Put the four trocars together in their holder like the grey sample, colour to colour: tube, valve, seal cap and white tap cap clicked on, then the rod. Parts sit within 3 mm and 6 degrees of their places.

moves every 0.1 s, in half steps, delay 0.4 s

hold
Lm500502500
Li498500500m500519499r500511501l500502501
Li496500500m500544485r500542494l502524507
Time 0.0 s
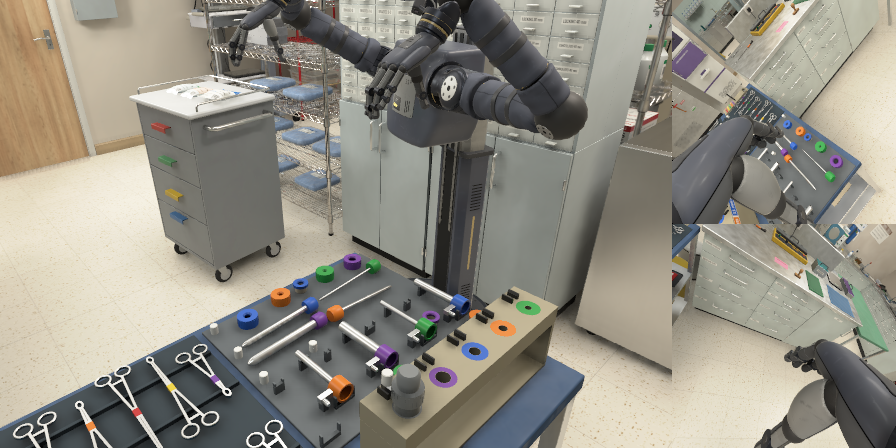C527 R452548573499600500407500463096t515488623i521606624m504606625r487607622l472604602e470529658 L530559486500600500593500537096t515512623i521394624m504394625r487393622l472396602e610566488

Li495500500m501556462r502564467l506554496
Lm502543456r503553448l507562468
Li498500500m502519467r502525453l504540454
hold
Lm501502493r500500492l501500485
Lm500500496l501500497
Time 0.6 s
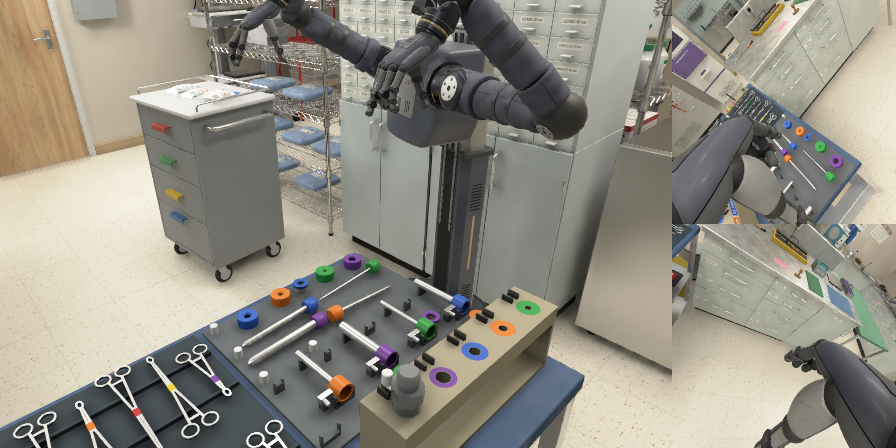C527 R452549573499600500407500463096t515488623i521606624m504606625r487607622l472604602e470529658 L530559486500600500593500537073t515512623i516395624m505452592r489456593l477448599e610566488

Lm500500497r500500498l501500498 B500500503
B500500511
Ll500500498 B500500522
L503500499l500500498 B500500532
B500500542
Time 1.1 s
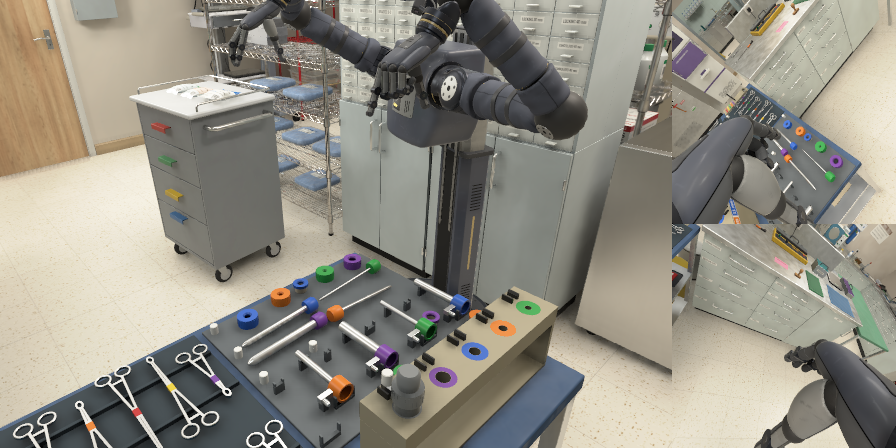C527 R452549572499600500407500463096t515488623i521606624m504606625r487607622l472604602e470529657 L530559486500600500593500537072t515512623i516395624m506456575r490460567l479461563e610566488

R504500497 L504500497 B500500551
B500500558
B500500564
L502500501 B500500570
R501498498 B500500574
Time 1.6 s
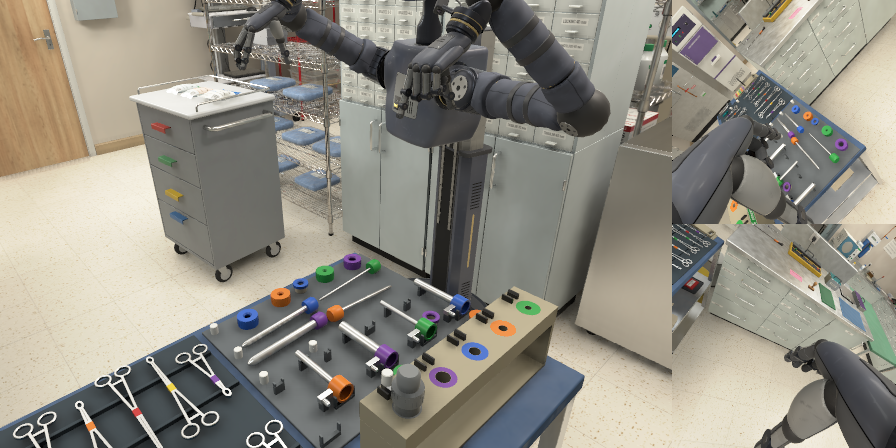C527 R460549556500600500413500451096t515488623i521606624m504606625r487607622l472604602e467529643 L549559480500600500587500549072t515512623i516395624m506456575r490460566l478461560e628566493

B500500577
L502498501 B500500578
R501500503 B500500578
B500500576
B500500573
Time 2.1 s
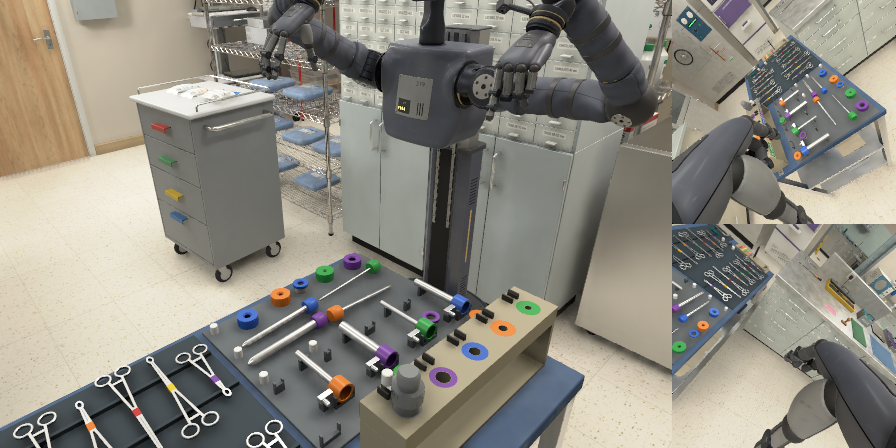C527 R483549527500600500429500429096t515488623i521606624m504606625r487607622l472604602e466529612 L589559478500600500571500571072t515512623i516395624m506456575r490460566l478461560e661567511

L499500502 B500500569
B500500563
B500500555
B500500547
B500500538
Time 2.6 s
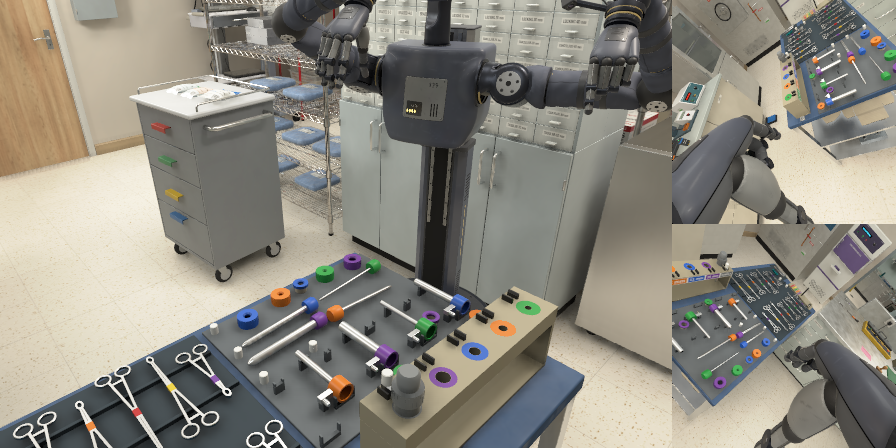C527 R515549504499600500452500412096t515488623i521606624m504606625r487607622l472604602e474529581 L630559488500600500548500588072t515512623i516395624m506456575r490460566l478461560e689567540

R496500500 L496500500 B500500528
R496500500 B500500517
R495500502 L496500498 B500500507
L496498498 B506500502
B519500502
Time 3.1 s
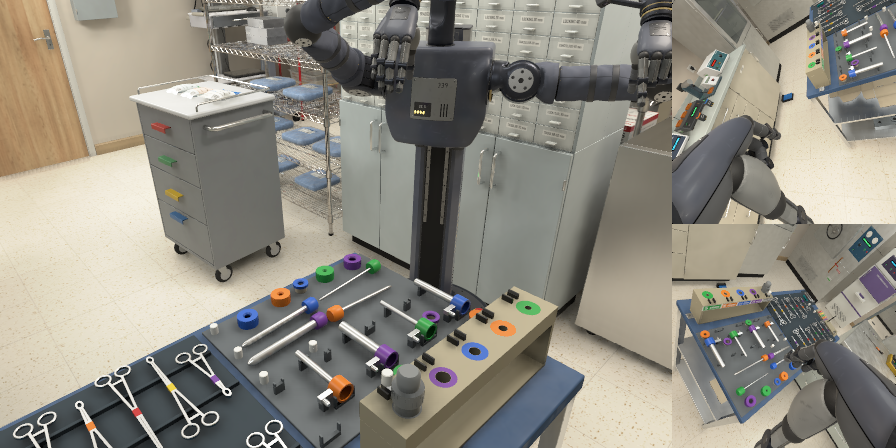C527 R536549495499600500468499405096t515488623i521606624m504606625r487607622l472604602e482529564 L652559498500600500532500595072t515512623i516395624m506456575r490460566l478461560e702567560

B533500503
B544500505
B553500506
B558500507
B559500507
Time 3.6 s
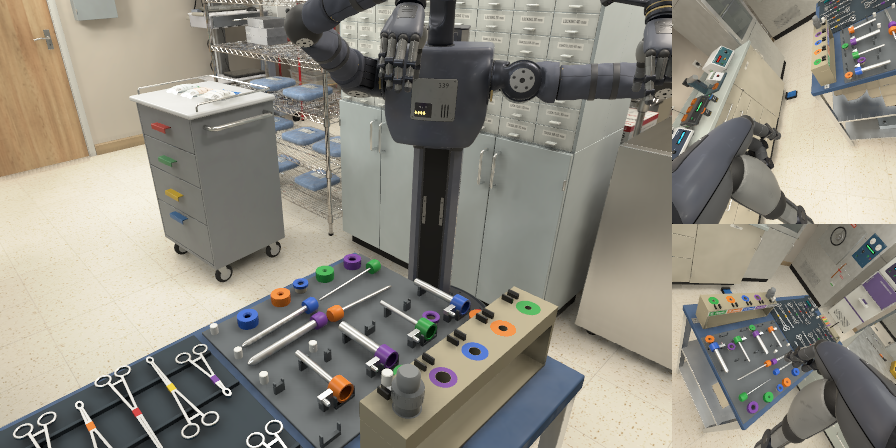C527 R535548489499600499470499405096t515488623i521606624m504606625r487607622l472604602e481529555 L652559494500600499530501595072t515512623i516395624m506456575r490460566l478461560e701566555

B557500507
B552500506
B543500505
B531500504
B517500503
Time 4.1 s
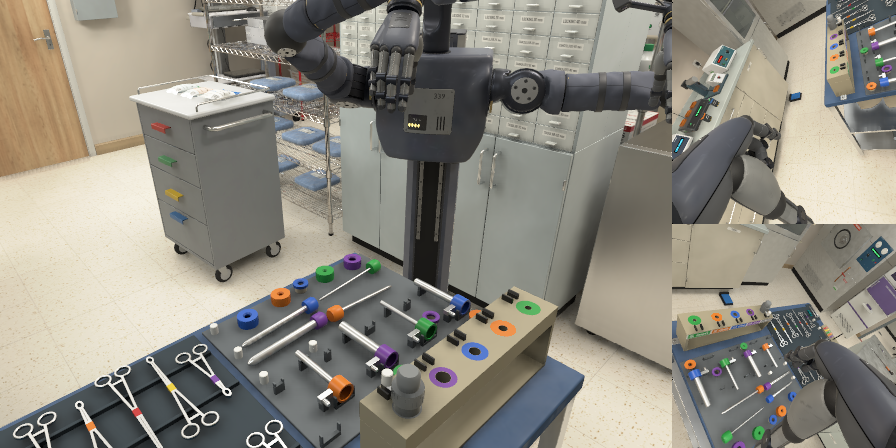C527 R529549457500600500472500404096t515488623i521606624m504606625r487607622l472604602e473529524 L645559464500600500528500596072t515512623i516395624m506456575r490460566l478461560e693566528

B505500499
B499500489
B499500476
L495500497 B500500463
R492504494 B500500453
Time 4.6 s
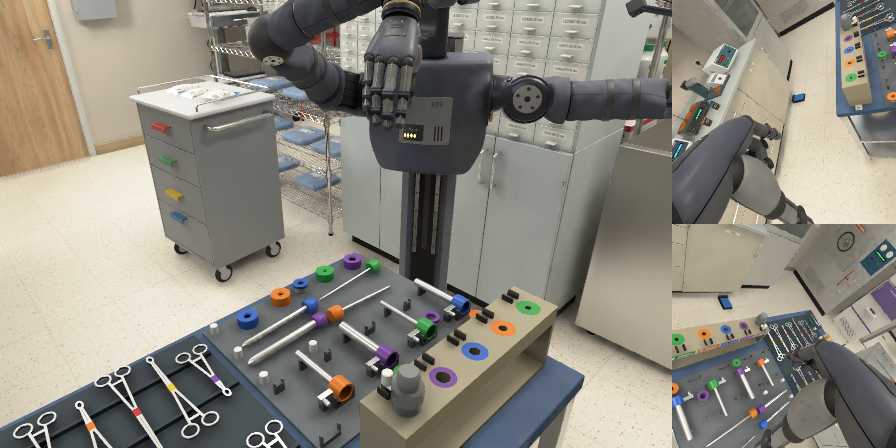C527 R526549442500600500473500404096t515488623i521606624m504606625r487607622l472604602e470529508 L643560451500600501527499596072t515512623i516395624m506456575r490460566l478461560e690566516

B500500444
L498498504 B500500436
R499496506 B500500431
B500500427
B500500425
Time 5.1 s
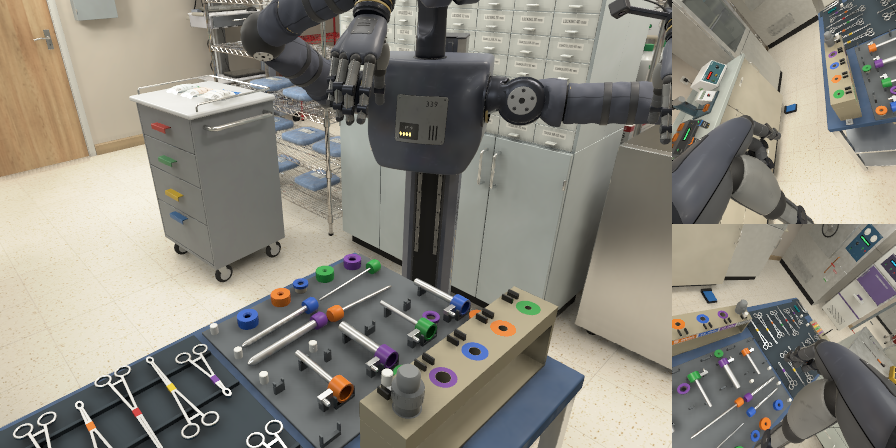C527 R508549449499600500459500409096t515488623i521606624m504606625r487607622l472604602e461529523 L624559441500600500541500591072t515512623i516395624m506456575r490460566l478461560e680566498

R498502499 B500500424
L499500502 B500500427
B500500431
B500500438
B500500446
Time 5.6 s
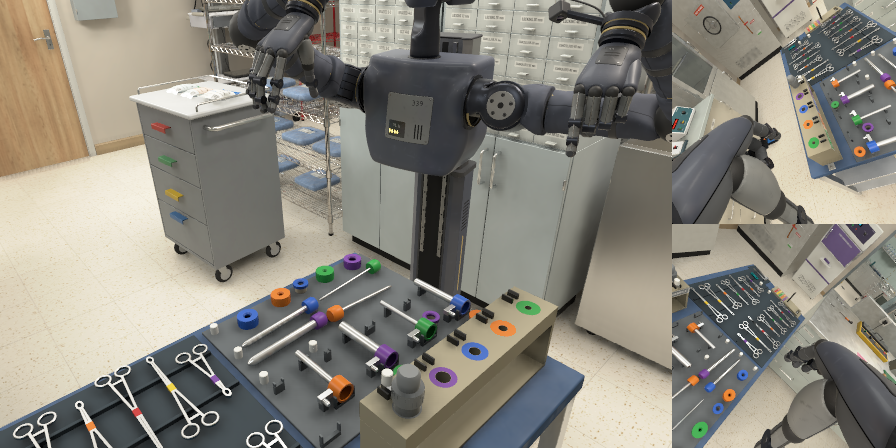C527 R475549469500600500436500423096t515488623i521606624m504606625r487607622l472604602e451529553 L585559429500600500564500576072t515512623i516395624m506456575r490460566l478461560e655565468

B500500455
L503500499 B500500466
R503498499 B500500478
R504498497 L504500500 B500500490
L505500498
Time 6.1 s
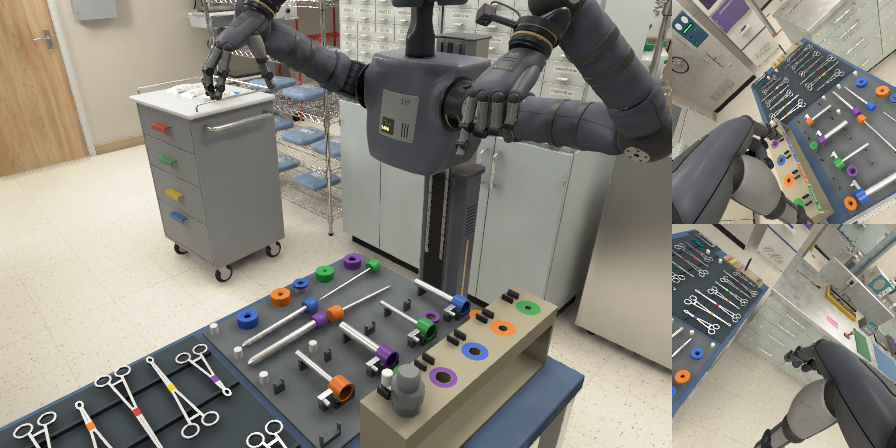C527 R454549492500600500420500440096t515488623i521606624m504606625r487607622l472604602e449529578 L552559428500600500580500560072t515512623i516395624m506456575r490460566l478461560e629565450

R504500497
hold
hold
hold
L491498491t500494502i499506502
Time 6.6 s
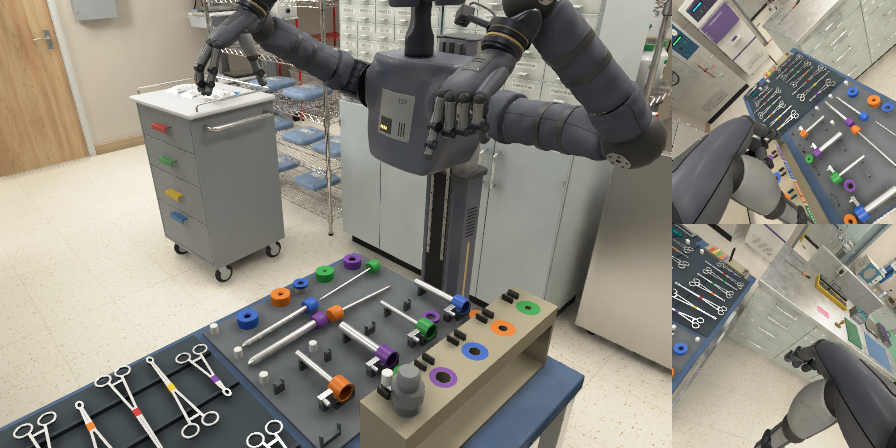C527 R451548496499600500418500443096t515488623i521606624m504606625r487607622l472604602e450529583 L546559428500600500583500557072t515512623i516395624m506456575r490460566l478461560e623566447

L484506478502500501500t500488501i499511501
L475540467504498505500i500512501
L466576457510494507500t500489500i500511500
L461596453512494508500t500496500i501500500
L463600454511494510500t500490501i500510501m500500498r500500499l501500499
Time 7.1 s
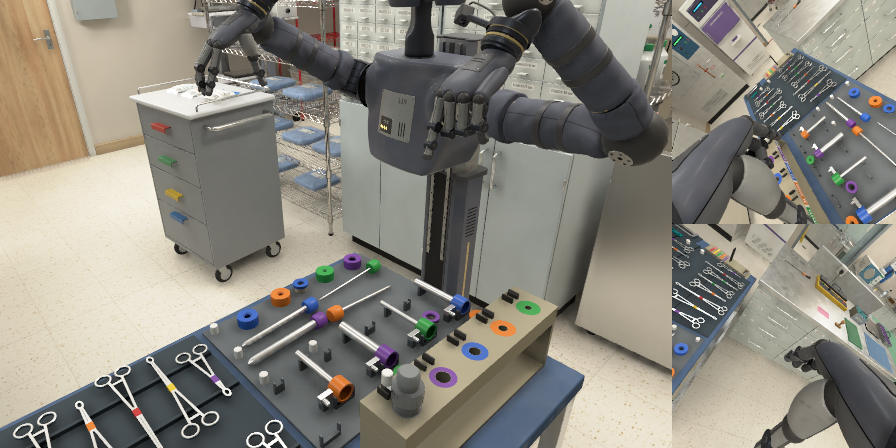C527 R451548496499600500418499443096t515488623i521606624m504606625r487607622l472604602e450529582 L545560426500600501582500557064t515507624i515400625m506456575r490460566l478461560e624564448

L466598457509496509500t500496500i500504500m500500499r501500500
L466598457509496509500t500491500i500509500r500500499
L466598457509494509500t501480498i501519498m500500497r500500497l500500498e495540504
L465598459511494510500t500498500i500503500m500500501r499500500l500499500e495534504
L467598460511494510500t500506500i500494500r500500501l500500501
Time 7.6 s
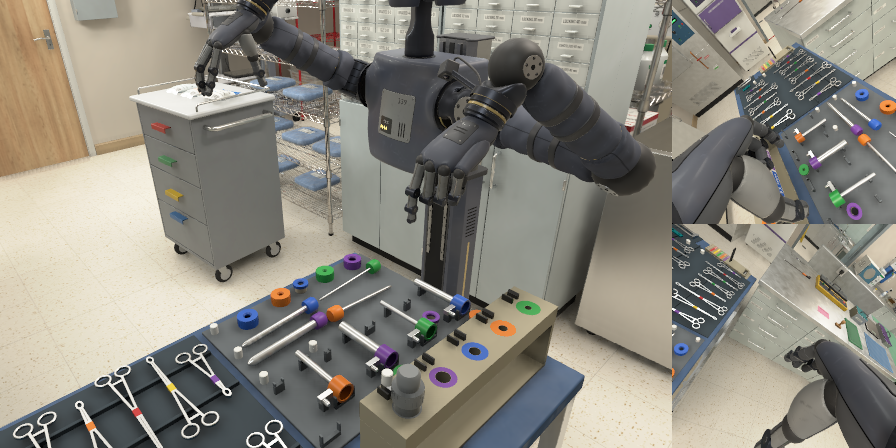C527 R451549495499600500418500443096t515488623i521606624m504606625r487607622l472604602e450529582 L534584414492599510580500560043t515493625i515414626m506456573r490460566l479461560e620581446

L467598460511494510500i499487500
L467594463511494510500
L471586469509494509500
L479566480506496505500
L487544491504498505500
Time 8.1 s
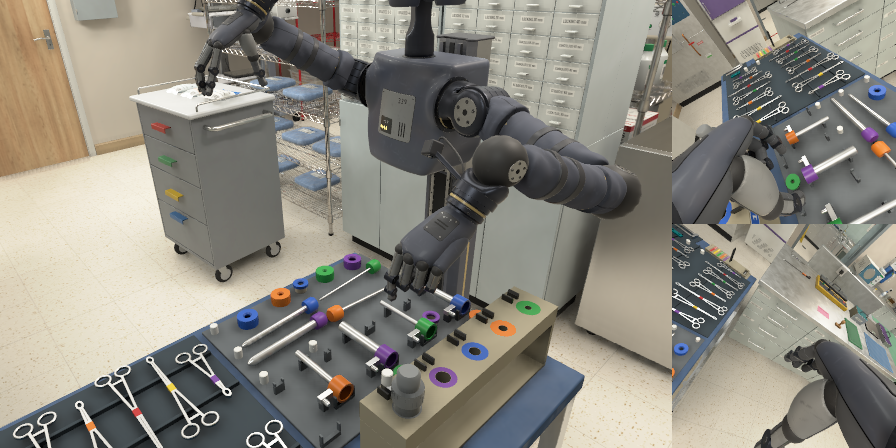C527 R451549496499600500418499443096t515488623i521606624m504606625r487607622l472604602e450529582 L525612403483596520577500564040t515491625i515415626m506456574r490460566l479461560e617591446

L495520497
L499506502
hold
hold
hold
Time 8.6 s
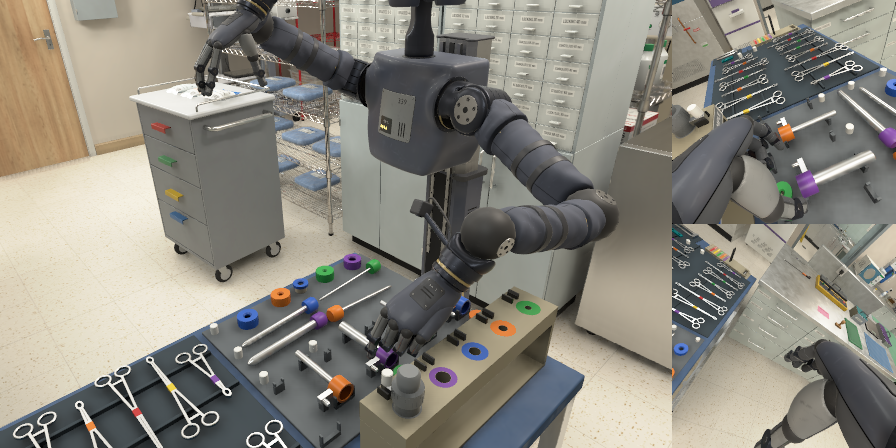C527 R451549496499600500418500443096t515488623i521606624m504606625r487607622l472604602e450529582 L519628398477594526575500566044t515493625i515413625m506456574r490460566l479461560e612601447

hold
L500498500
hold
L500498500
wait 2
L495514506500498500500
L489532512
L488540514
L490538511
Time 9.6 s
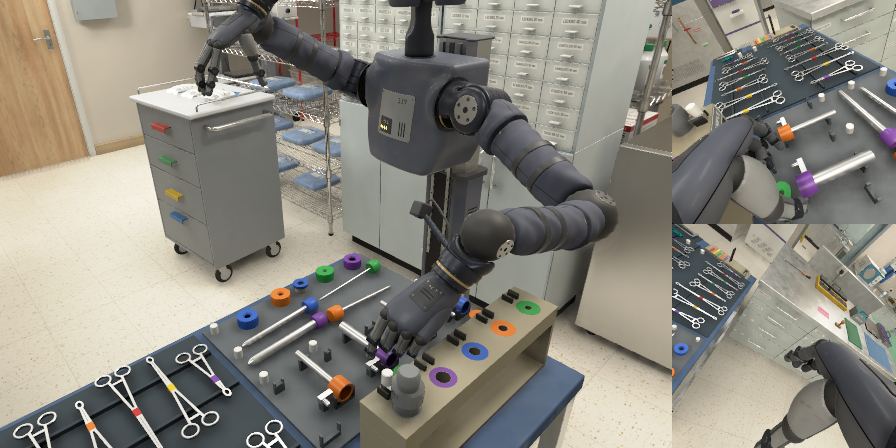C527 R451549496499600500418500443096t515488623i521606624m504606625r487607622l472604602e450529582 L519628398477594526575500567044t515493625i515413625m506456574r490460566l479461560e612601447

L494528508
L497518505t499497500i500505500
L498508504t499496500i500506500
Lt500496500
L500500500t500497500i500505500
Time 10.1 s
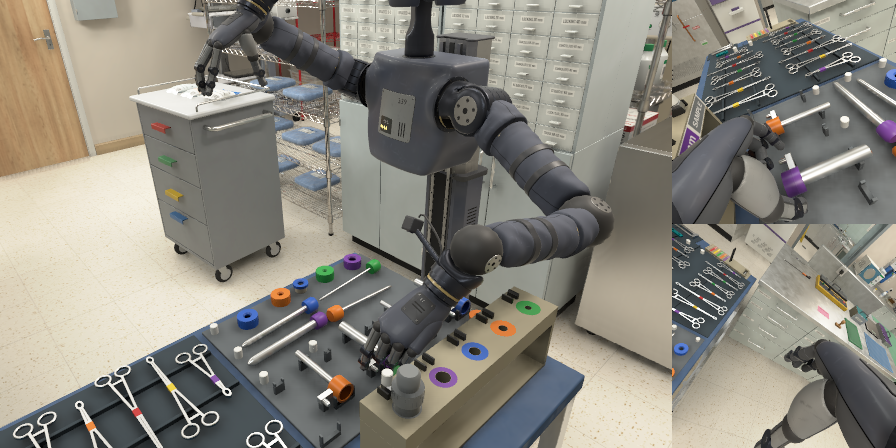C527 R451549496499600500418500443096t515488623i521606624m504606625r487607622l472604602e450529582 L517637401477594525574500567044t515493625i515413625m506456574r490460566l479461560e611605449

L500500500t500497500i500501500
Lt500497500
Lt500497500
Lt500497500
Lt500496500
hold
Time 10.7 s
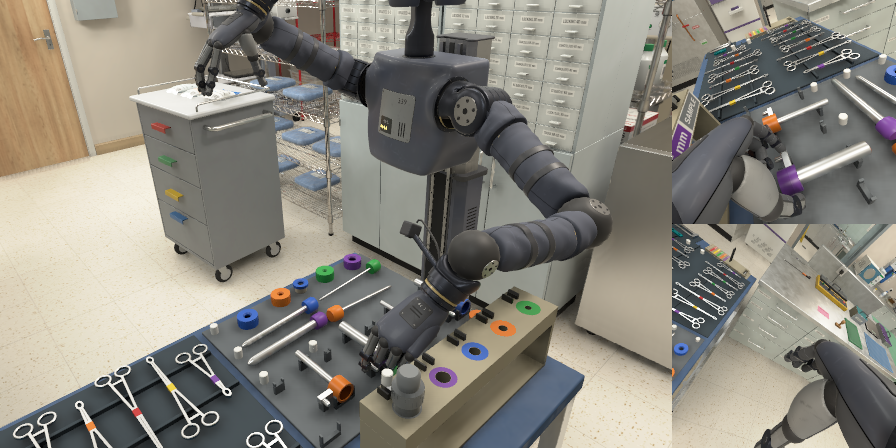C527 R451549496499600500418500443096t515488623i521606624m504606625r487607622l472604602e450529582 L516638401477594525574500567035t515488625i515418625m506456574r490460566l479461560e611606449

Lt501496499i501505500
Lt501486498i501517498m500500497r500499498l500500498
Lt502476495i503527495r500500497l501500497
Lt502472494i503529494m500500497
Lt502471493i503530493m500500497r500500497l501499497
Lt502470493m500500497r500500497
Lm500500497l500500498
Lm500500497r500500497l500500498
hold
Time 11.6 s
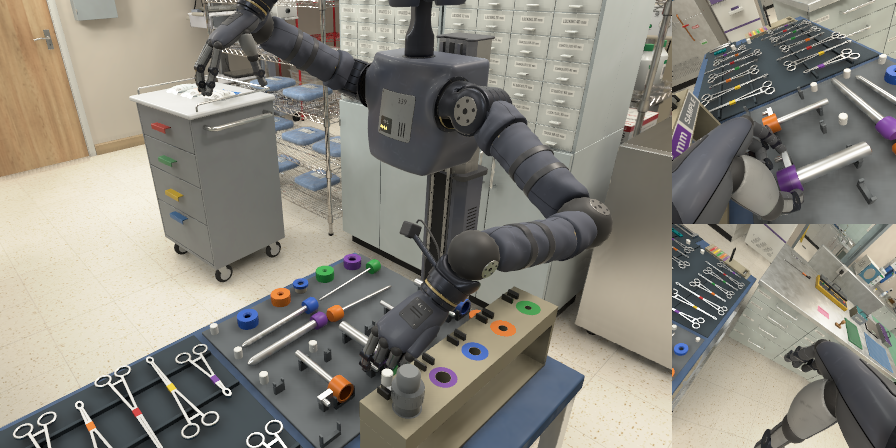C527 R451549496499600500418500443096t515488623i521606624m504606625r487607622l472604602e450529582 L516638401477594525574500567030t515484624i515421625m506456571r490460563l479461557e611606449

Lm500500497r500499497l500499498
hold
Lm500500497l500499498
L500496500r499499498
L500476500496504500500
L502454501488508501500m500499499l500499499
L505436496477516501500r500498499
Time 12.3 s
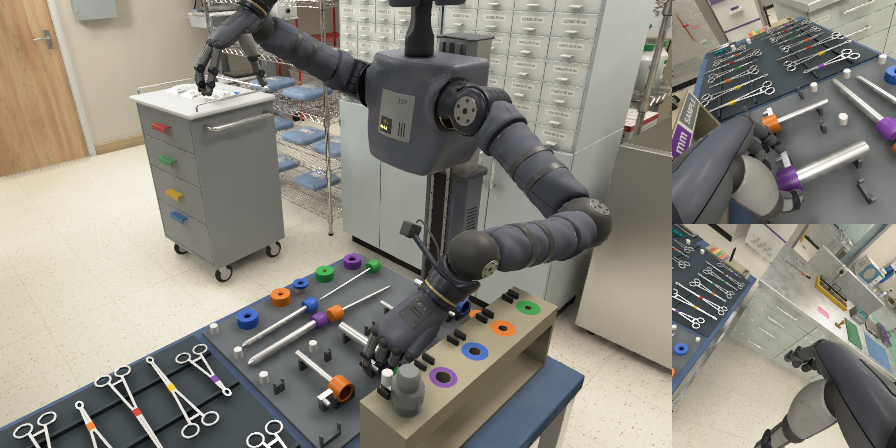C527 R451549496499600500418500443096t515488623i521606624m504606625r487607622l472604602e450529582 L516638401477594525574500567030t515484624i514421625m506456565r490459558l479460553e611606449

L509430491465526502500
L512430486458530503500
L514436482458530503500
L513440480458530503500
L515442479458530503500
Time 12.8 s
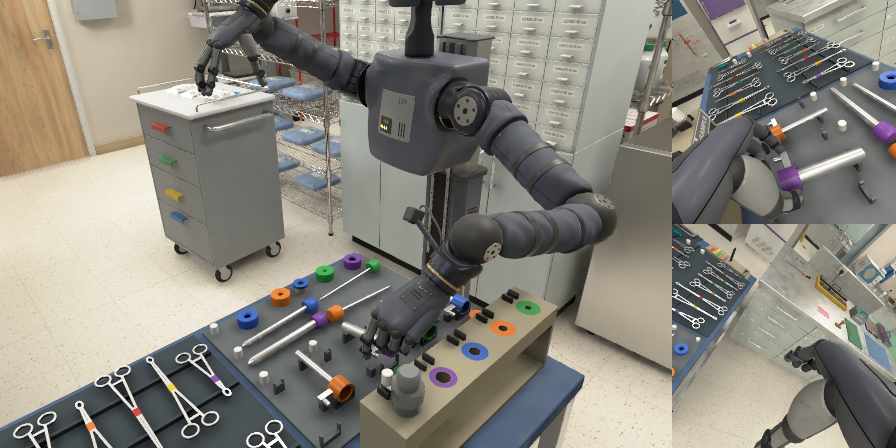C527 R451549496499600500418500443096t515488623i521606624m504606625r487607622l472604602e450529582 L517627400478597515580509559031t515484625i514421625m506455563r490458556l478458551e614600448

L516444477458530503500
L517448475458530503500
L519450476456530502500
L519452476457530500500t501470492i505529493
L518456473459530501500
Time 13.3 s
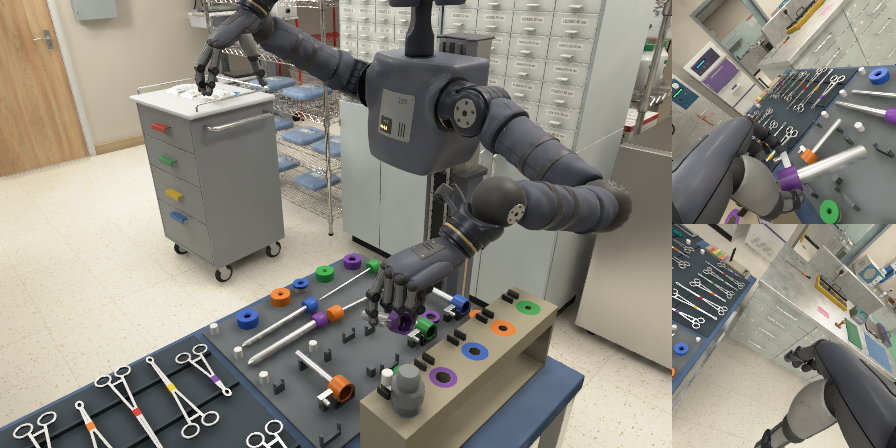C527 R451549496499600500418500443096t515488623i521606624m504606625r487607622l472604602e450529582 L521610393475595482592529526031t515484625i514421625m506455563r490457556l478458551e618596449

L518458473458530503500
L518460473456530502500
L521462473456530502500
L521466473456530502500
L518470473456530502500
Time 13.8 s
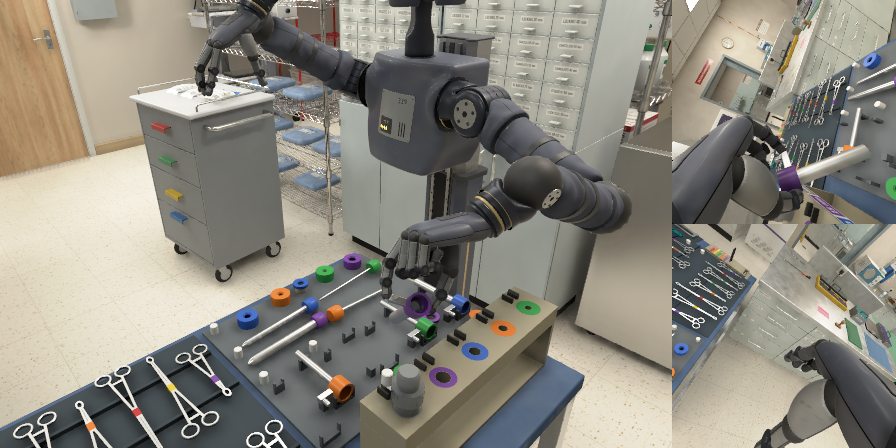C527 R451549496499600500418500443096t515488623i521606624m504606625r487607622l472604602e450529582 L526597385464581454593533486030t514483624i516421625m506455563r490457556l478458551e617599449

L518474473456530502500t504471493
L518480473456530502500
L515490476459530501500
L513500480463526501500
L509512487472518501500
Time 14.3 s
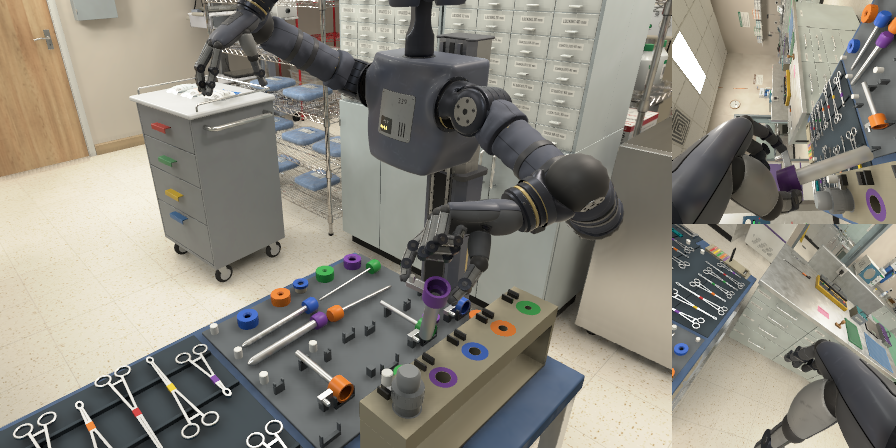C527 R451549496499600500418500443096t515488623i521606624m504606625r487607622l472604602e450529582 L530586377446557438583522448030t513483624i516421625m506455563r490457556l478458551e613600448

L505518494482512500500
L501514498
L500504500
hold
hold
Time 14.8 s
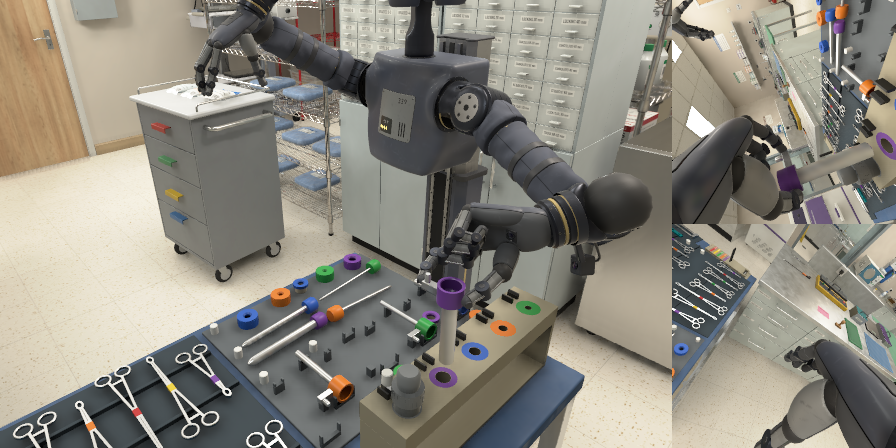C527 R451549496499600500418500443096t515488623i521606624m504606625r487607622l472604602e450529582 L533585372431535437568502426030t514483624i516421625m506455563r490457556l478458551e609601446

L501506503500500504500t504471493
L501512503501500507500
L501514503502500505500
L502510501
hold
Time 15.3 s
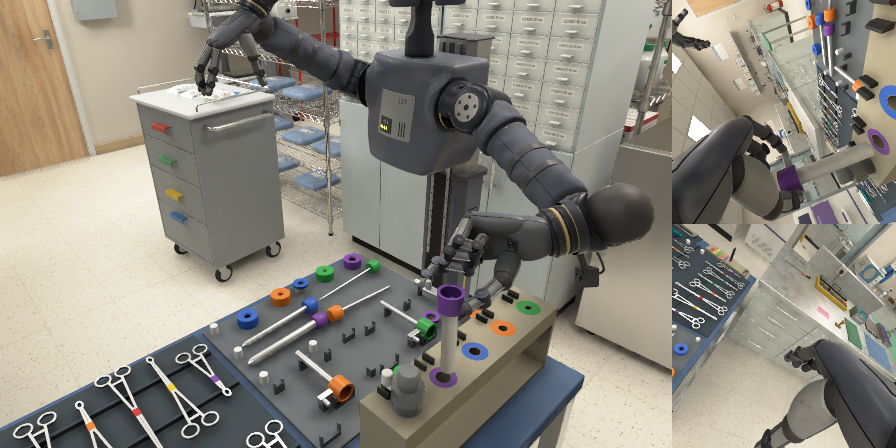C527 R451549496499600500418500443096t515488623i521606624m504606625r487607622l472604602e450529582 L533587372429534438567502425030t515484624i516421625m506455563r490457556l478458551e608603446

L499500502
L499500502
hold
hold
hold
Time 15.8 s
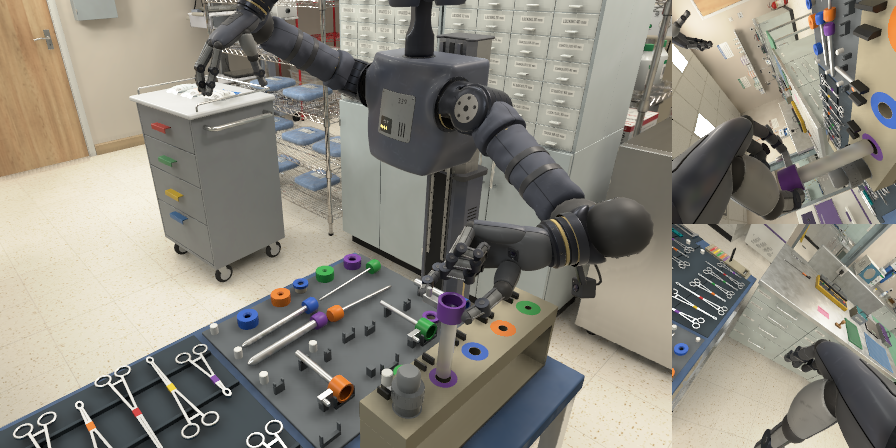C527 R451549496499600500418500443096t515488623i521606624m504606625r487607622l472604602e450529582 L533589372429532438566504425030t516484625i516421625m506455563r490457556l478458551e608605447

L499498497
L500498496
hold
hold
L500498500
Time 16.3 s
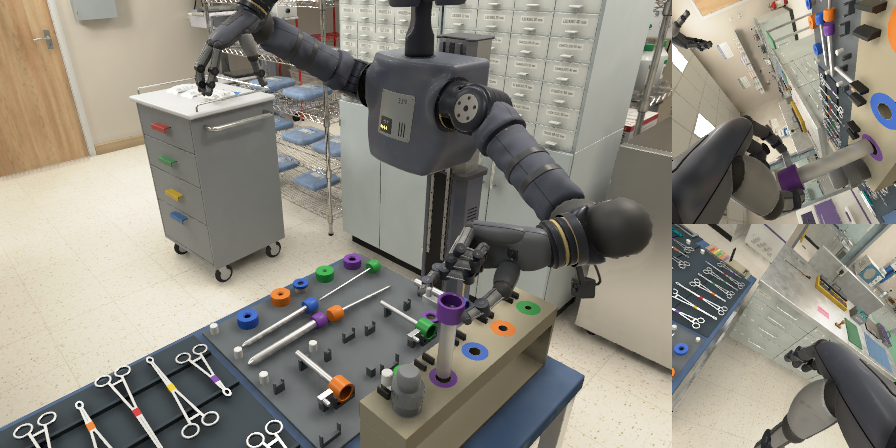C527 R451549496499600500418500443096t515488623i521606624m504606625r487607622l472604602e450529582 L533589372429532438566504425030t516484625i516421625m506455563r490457556l478458551e608605447

hold
L500500500
L500506500
L500512500
hold
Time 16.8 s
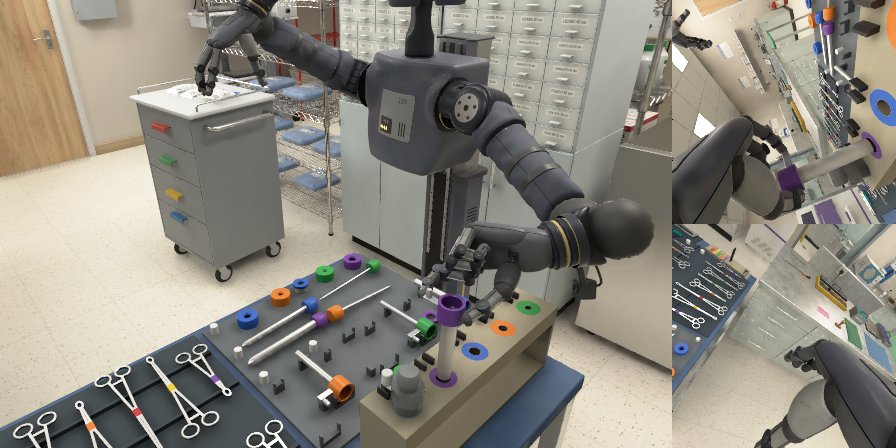C527 R451549496499600500418500443096t515488623i521606624m504606625r487607622l472604602e450529582 L533589371429532438566504425030t516484625i516421625m506455563r490457556l478458551e608605447

hold
L499500502
hold
hold
hold
